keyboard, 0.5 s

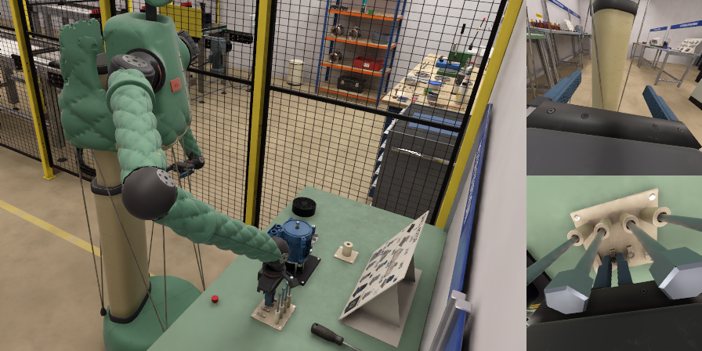R 95 1009 1005, 0 100 0, -48 0 -88, 11. L -403 1040 1884, -52 -4 -86, -85 10 51, 110. Base. Camera 1036, 3 47 88, 100 -7 0

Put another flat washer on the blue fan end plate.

R> d6 r100 w23 e4 x3
